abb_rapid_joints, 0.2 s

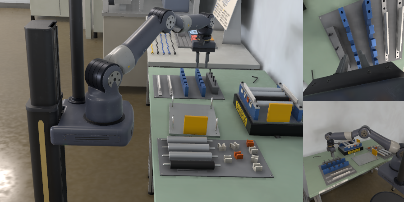R joints -47 68 25 0 87 138, 509 487 117, 0 0 -100, -100 0 0, 34. Torso joints 523. Base. Camera 181 -1448 756, 4 92 -40, 100 -3 4
MoveAbsJ [-47.3,67.9,25.0,0.0,87.1,137.5], vmax, fine, tool0;
g_MoveTo 33.6;
Set_torso [523.0];
Set_base [0.0,0.0,0.0];

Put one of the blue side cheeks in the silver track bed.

MoveAbsJ [-47.3,67.8,25.5,0.1,86.4,137.4], vmax, fine, tool0;
Set_base [0.1,-0.1,0.0];
